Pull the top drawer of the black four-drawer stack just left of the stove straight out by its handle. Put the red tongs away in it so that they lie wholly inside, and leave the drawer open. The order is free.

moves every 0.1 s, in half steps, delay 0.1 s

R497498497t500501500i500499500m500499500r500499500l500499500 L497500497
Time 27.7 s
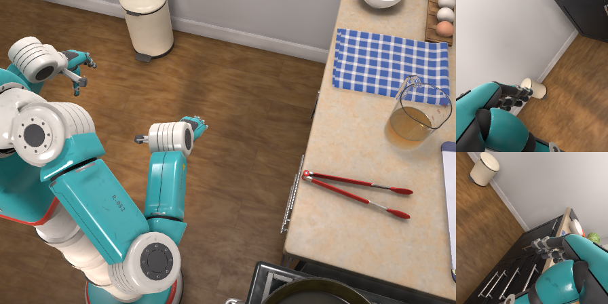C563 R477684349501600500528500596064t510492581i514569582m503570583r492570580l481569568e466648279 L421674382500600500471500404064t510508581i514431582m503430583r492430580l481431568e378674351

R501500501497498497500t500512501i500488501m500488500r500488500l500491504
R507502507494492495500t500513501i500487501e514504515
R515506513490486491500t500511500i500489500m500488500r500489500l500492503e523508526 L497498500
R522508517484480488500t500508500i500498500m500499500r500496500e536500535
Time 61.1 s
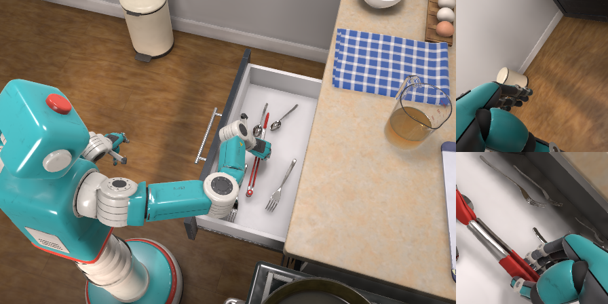C563 R522765388502597526597503478007t510519581i514536582m502536582r492538579l482540572e491717332 L421757382499600495471495404064t510508581i514431582m503430583r492430580l481431568e379756351

Rt501519493r500499500
R499498499t501517494i498489496
R500504503494498500500t501513496i498493498m501494498l500501501
R502510507490498502500t500509498i499496499m501495498r500501501
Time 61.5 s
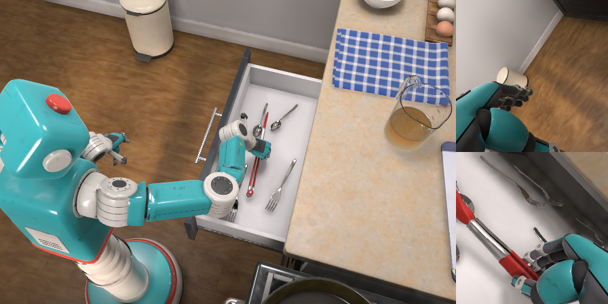C563 R522765388502597525597503478006t510519581i512535582m502535583r492537579l482539571e491717333 L421757382499600495471495404064t510508581i514431582m503430583r492430580l481431568e379756351

R502516507489500503500t500506499i502497499m501496498
R502520507489500503500t498504499i501497499m500497498
R500518503490500502500t498503499i500498499l500499500
R501510499t499502499i500499499
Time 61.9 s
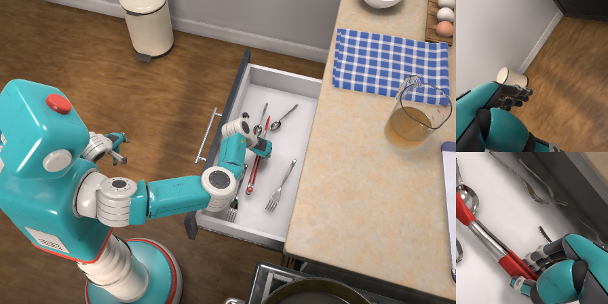C563 R523769390500598517597504478009t510517582i514536583m503535583r492538580l482540572e488720338 L421757382499600495471495404064t510508581i514431582m503430583r492430580l481431568e379756351

R505504494500502500500m500497498
R511500491500504500500t500504500i500499500
R515498486500506500500t500505500m500497499
R517496483500506500500t500507499m500495498
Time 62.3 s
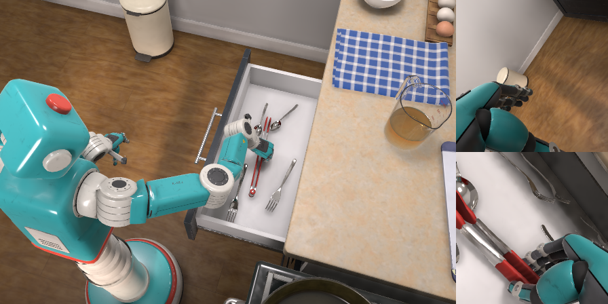C563 R525771389500599516597504476015t509512582i514537583m502537583r492538580l482540572e488720339 L421757382499600495471495404064t510508581i514431582m503430583r492430580l481431568e379756351

R517496481500508500500t500507499m500496498
R517496481500508500500
R516496482501508499500t500506499m501496498
R513496482501506499500
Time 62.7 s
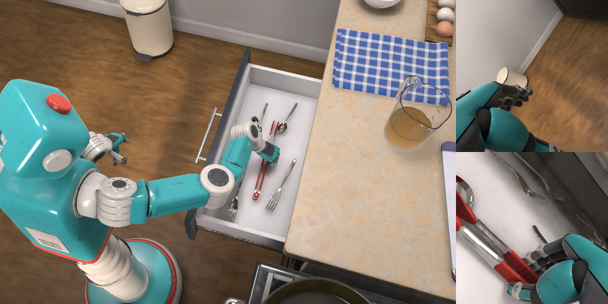C563 R530771385501599516596504471016t509512583i514538584m502537584r492538580l482540572e488720338 L421757382499600495471495404064t510508581i514431582m503430583r492430580l481431568e379756351

R505494483t500505499
R495494482i500498499e506490487
R483492474501496499500t501506499
R475492462503494500500
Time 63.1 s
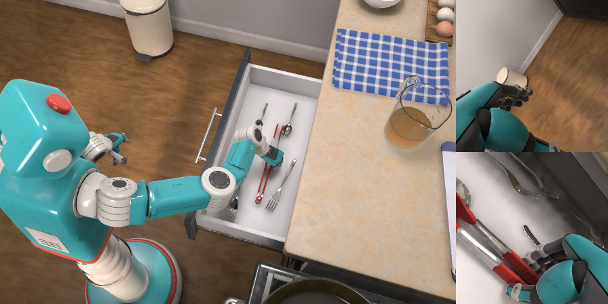C563 R531770382502599517595504469017t509510582i514538583m503537584r492538580l482540572e490718334 L421757382499600495471495404064t510508581i514431582m503430583r492430580l481431568e379756351

R469494451503494500500t501513498i500496499m500495498r500499500l500499500
R467498447503494500500t501521495i499492497m500493497r500498499
R469500451501492499500t502529490i499487494m500490495r500497499
R475502459501494499500t502523492l500499500
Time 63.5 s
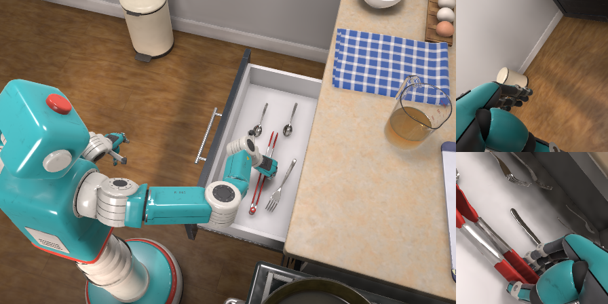C563 R525770372501598519597504474009t510517582i514536583m502535583r492537580l482539572e493713321 L421757382499600495471495404064t510508581i514431582m503430583r492430580l481431568e379756351

R484506473t501512497i499492497m501493497r500499500
R491506486t500508498i498495498m502495497
R495502493t499506499i498496499r500501500
Rt499504499i499498499m501496498l500499500
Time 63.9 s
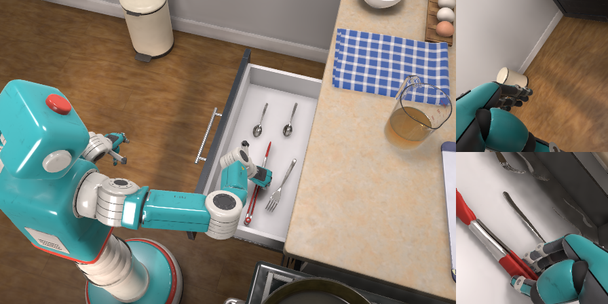C563 R522771368501598519597503476007t510518582i514535583m502534583r492536580l482538572e493712318 L421757382499600495471495404064t510508581i514431582m503430583r492430580l481431568e379756351

Rt499503499m501497499
Rt499503499i500499499m501498499r500501501
Rt499503499i500499500m501498499
Ri500499500
